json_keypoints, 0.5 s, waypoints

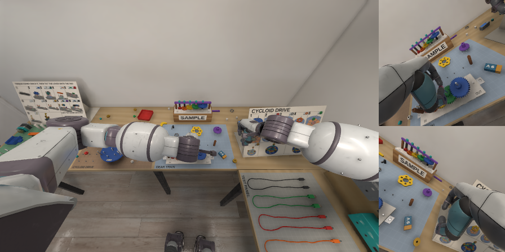R 547 -206 150, 0 0 -100, 99 15 0, 10, tips 24 36 133, 26 79 135, 9 55 92. L 469 48 87, 0 0 -100, -99 -15 0, 0, tips 24 -44 133, 27 -71 135, 8 -55 79. Base. Head 9 50. Camera 123 11 711, 64 10 -76, 15 -99 0
{"right": {"points": [546.8, -206.4, 269.9, 532.2, -208.7, 149.9, 562.2, -204.1, 150.0], "thumb": [24.3, 36.3, 133.1], "index": [26.1, 79.5, 135.1], "middle": [8.8, 54.5, 92.3]}, "left": {"points": [468.9, 47.6, 207.4, 459.3, 46.6, 87.3, 479.1, 49.5, 87.4], "thumb": [24.4, -44.0, 132.7], "index": [27.0, -71.4, 135.1], "middle": [8.5, -55.5, 79.0]}, "base": [0.0, 0.0, 0.000], "head": [0.150, 0.871]}

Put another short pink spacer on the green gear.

{"right": {"points": [546.9, -205.8, 269.8, 532.5, -208.1, 149.7, 562.2, -203.6, 149.8], "thumb": [24.5, 36.4, 133.0], "index": [26.2, 79.7, 134.9], "middle": [8.8, 54.4, 91.9]}, "left": {"points": [467.7, 48.2, 193.4, 457.6, 47.3, 73.4, 478.3, 50.5, 73.4], "thumb": [25.2, -49.6, 130.1], "index": [28.0, -66.9, 132.6], "middle": [8.5, -55.0, 79.4]}, "base": [-0.6, 0.2, -0.001]}
